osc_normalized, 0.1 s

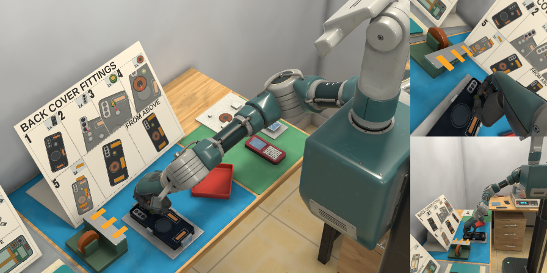R 490 160 27, -1 1 -100, 98 18 -1, 2, tips 18 34 106, 19 57 108, 7 44 67, -10 41 60, -21 40 54. Base. Camera -302 811 1294, 48 -52 -70, -74 -67 -1

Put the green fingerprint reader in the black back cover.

[0.009, -0.007, -0.015, 0.000, 0.000, 0.000, 1.00, 0.000, 0.000, 0.000, 0.000, 0.000, 0.000, 0.000, 0.000, 0.000, 0.000, 0.000, 0.000, 0.000, 0.000, 0.000, 0.000, 0.000, 0.000]
